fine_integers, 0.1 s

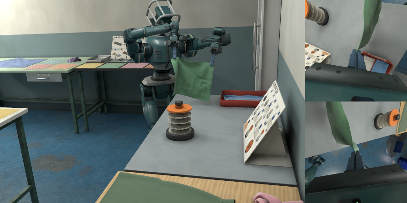R 495 -61 328, 46 -18 -87, 79 -37 49, 2. L 603 146 280, 24 -35 -91, -83 41 -38, 2. Base. Camera 2468 -714 712, -92 23 -31, 26 96 -6
49462,-6095,32799,22670,14579,4162,190,60321,14611,27964,-15423,26155,-6727,193,0,0,0

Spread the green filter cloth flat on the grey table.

49396,-5894,31129,23387,14113,3434,293,61101,14791,29272,-14770,25488,-5951,295,1,11,0
